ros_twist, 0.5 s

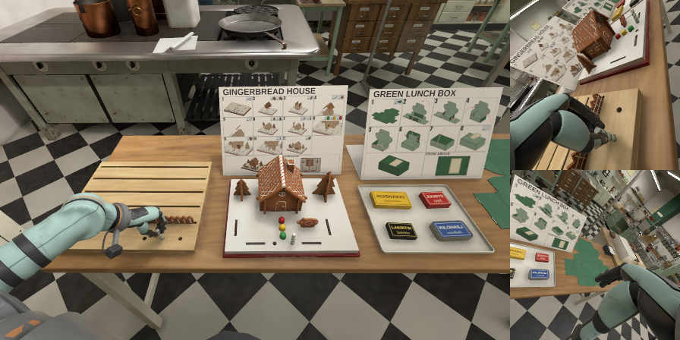R 395 -384 1277, -1 0 -100, 91 -42 -1, 81, tips 13 -10 103, 18 89 104, 3 90 105. L 299 404 915, 2 -1 -100, -95 33 -2, 2, tips 13 -31 104, 18 -48 105, 4 -44 105. Base. Camera 83 31 1487, 65 27 -71, 37 -93 -1

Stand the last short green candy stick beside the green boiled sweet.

right_twist: {linear: {x: -0.001, y: 0.000, z: 0.000}, angular: {x: 0.00, y: 0.00, z: 0.00}}
right_gripper: {position: 0.081}
right_thumb: {thumb_x: 0.000, thumb_y: 0.000, thumb_z: 0.000}
right_index: {index_x: 0.000, index_y: 0.000, index_z: 0.000}
right_middle: {middle_x: 0.000, middle_y: 0.000, middle_z: 0.000}
left_twist: {linear: {x: 0.021, y: -0.061, z: 0.072}, angular: {x: -0.01, y: -0.01, z: 0.02}}
left_gripper: {position: 0.000}
left_thumb: {thumb_x: 0.000, thumb_y: 0.000, thumb_z: 0.000}
left_index: {index_x: 0.000, index_y: 0.000, index_z: 0.000}
left_middle: {middle_x: 0.000, middle_y: 0.000, middle_z: 0.000}
cmd_vel: {linear: {x: 0.000, y: 0.000}, angular: {z: 0.000}}
